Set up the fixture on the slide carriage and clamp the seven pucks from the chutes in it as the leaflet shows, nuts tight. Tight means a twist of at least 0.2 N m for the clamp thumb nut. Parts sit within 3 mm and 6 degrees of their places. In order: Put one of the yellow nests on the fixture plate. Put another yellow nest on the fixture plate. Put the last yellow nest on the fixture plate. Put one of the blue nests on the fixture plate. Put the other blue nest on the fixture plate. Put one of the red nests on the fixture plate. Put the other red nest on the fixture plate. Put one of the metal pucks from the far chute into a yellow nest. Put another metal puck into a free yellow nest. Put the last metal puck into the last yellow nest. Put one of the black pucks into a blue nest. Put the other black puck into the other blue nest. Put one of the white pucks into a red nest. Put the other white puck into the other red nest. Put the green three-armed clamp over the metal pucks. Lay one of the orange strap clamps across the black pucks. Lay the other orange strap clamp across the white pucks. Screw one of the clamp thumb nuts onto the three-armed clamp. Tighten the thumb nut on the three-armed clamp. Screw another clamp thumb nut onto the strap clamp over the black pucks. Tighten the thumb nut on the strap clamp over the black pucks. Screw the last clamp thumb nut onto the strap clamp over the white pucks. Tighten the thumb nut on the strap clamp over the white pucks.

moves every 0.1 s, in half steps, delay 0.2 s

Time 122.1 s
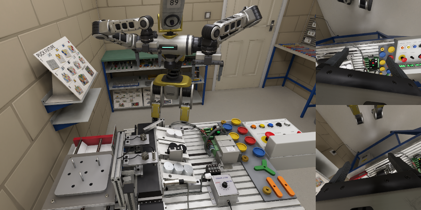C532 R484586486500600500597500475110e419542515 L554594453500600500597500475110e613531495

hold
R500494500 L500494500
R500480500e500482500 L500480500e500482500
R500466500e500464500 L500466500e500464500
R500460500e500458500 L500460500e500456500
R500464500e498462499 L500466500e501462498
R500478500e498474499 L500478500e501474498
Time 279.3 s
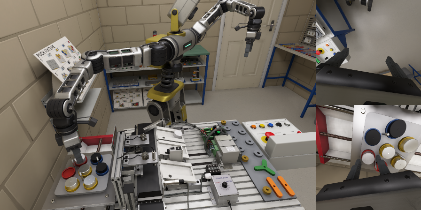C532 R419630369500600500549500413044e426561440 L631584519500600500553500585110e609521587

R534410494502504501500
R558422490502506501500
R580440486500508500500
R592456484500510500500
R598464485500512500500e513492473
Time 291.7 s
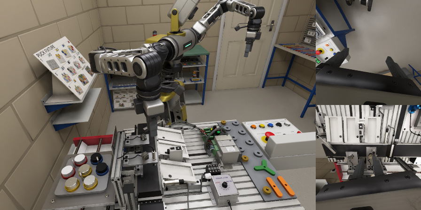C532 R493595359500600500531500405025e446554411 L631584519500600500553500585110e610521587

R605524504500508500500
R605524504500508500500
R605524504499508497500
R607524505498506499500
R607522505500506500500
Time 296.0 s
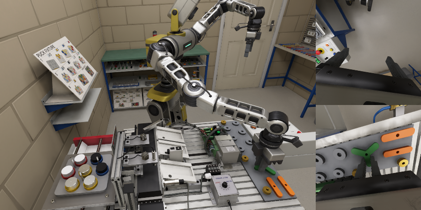C532 R591648364500600499507500400015e531585404 L631584519500600500553500585110e609521587

R500404500
R496396500
R476398499502506501500
R453408497502512501500
R427432494502520501500
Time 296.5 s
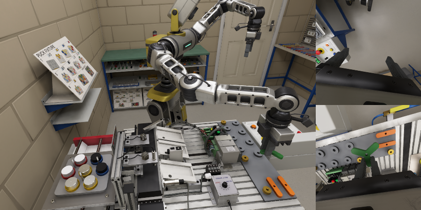C532 R590624364500600499506499400015e528577400 L631584519500600500553500585110e609521587

R408454493502526501500
R394472493500528500500
R392482494500530500500e398512486
R390484493502530501500e401506494
R393484492502530501500e400492500
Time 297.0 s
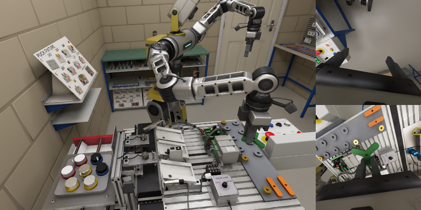C532 R567609362500600499485499401015e507573393 L631584519500600500553500585110e609521587

R392482494502530501500
R392480494502530501500
R393478492502530501500
R393478492500530500500
R393476492500530500500
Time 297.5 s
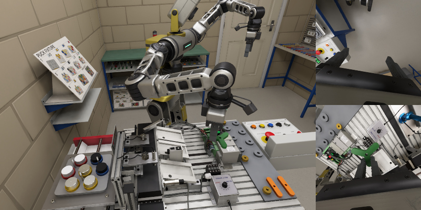C532 R540604360500600500460500408015e480571393 L631584519500600500553500585110e609521587

R394474493500528500500
R394474493502528501500
R394476493502530501500
R393482492500530500500
R393486492500530500500
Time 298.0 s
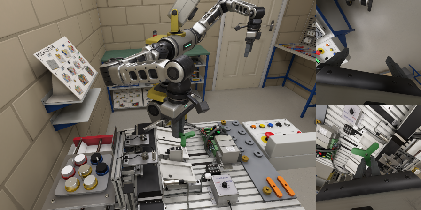C532 R508597358500600500434500425015e457561403 L631584519500600500553500585110e609521587

R393488492500530500500
R391492492500530500500
R390496493499528502500e464484543
R392498494499528502500e469494536
R391500492500530500500e476494531
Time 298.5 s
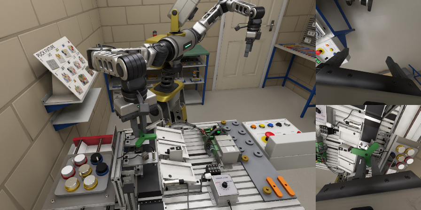C532 R478594356500600500415501447015e442551416 L631584519500600500553500585110e609521587

R391504492500530500500
R392510494499530502500
R394516493499530502500
R394526493500528500500
R402538492500528500500
